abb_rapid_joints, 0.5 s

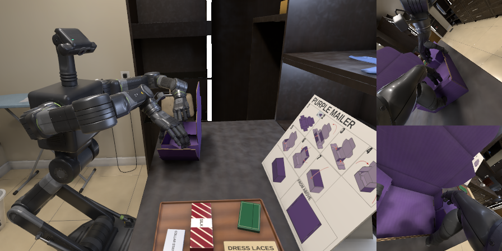R joints 113 26 -99 117 63 -98 111, 478 -83 63, 10 -4 -99, 92 -37 11, 96, tips 15 -13 122, 20 114 120, 4 110 123, -12 107 121, -28 104 102. L joints 95 54 -87 106 118 -44 -49, 481 97 55, 22 -27 -94, -4 96 -28, 39, tips 15 -21 124, 23 -76 125, 6 -74 125, -10 -41 63, -21 -39 57. Torso joints 227. Base. Camera 665 -903 484, -14 91 -39, 99 13 -4
T_ROB_R: MoveAbsJ [112.7,26.3,-98.7,117.0,62.8,-98.1,110.6], vmax, fine, tool0;
T_ROB_R: g_MoveTo 96.0;
T_ROB_R: Set_thumb [14.6,-13.4,122.0];
T_ROB_R: Set_index [20.5,113.8,119.8];
T_ROB_R: Set_middle [3.8,109.8,123.5];
T_ROB_R: Set_ring [-12.0,106.5,121.1];
T_ROB_R: Set_little [-28.1,104.1,102.3];
T_ROB_L: MoveAbsJ [95.4,54.0,-86.8,106.4,118.3,-44.1,-49.2], vmax, fine, tool0;
T_ROB_L: g_MoveTo 39.1;
T_ROB_L: Set_thumb [14.5,-21.1,124.2];
T_ROB_L: Set_index [23.5,-76.2,125.5];
T_ROB_L: Set_middle [5.9,-74.1,125.0];
T_ROB_L: Set_ring [-9.6,-40.9,62.7];
T_ROB_L: Set_little [-21.2,-39.3,56.6];
Set_torso [227.5];
Set_base [0.0,0.0,0.0];

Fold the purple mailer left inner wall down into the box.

T_ROB_R: MoveAbsJ [112.4,26.4,-98.7,116.5,63.3,-97.6,110.0], vmax, fine, tool0;
T_ROB_R: Set_thumb [15.0,-13.5,122.1];
T_ROB_R: Set_index [21.1,110.8,120.9];
T_ROB_R: Set_middle [4.4,109.8,123.6];
T_ROB_R: Set_ring [-12.5,106.1,121.1];
T_ROB_R: Set_little [-28.1,104.7,102.3];
T_ROB_L: MoveAbsJ [99.9,51.3,-89.9,106.1,112.5,-48.7,-43.1], vmax, fine, tool0;
T_ROB_L: g_MoveTo 28.9;
T_ROB_L: Set_thumb [14.5,-26.3,123.1];
T_ROB_L: Set_index [23.4,-71.5,124.5];
T_ROB_L: Set_middle [5.8,-70.3,123.9];
T_ROB_L: Set_ring [-9.7,-41.0,62.7];
T_ROB_L: Set_little [-20.8,-39.3,57.0];
Set_base [0.0,0.1,0.0];
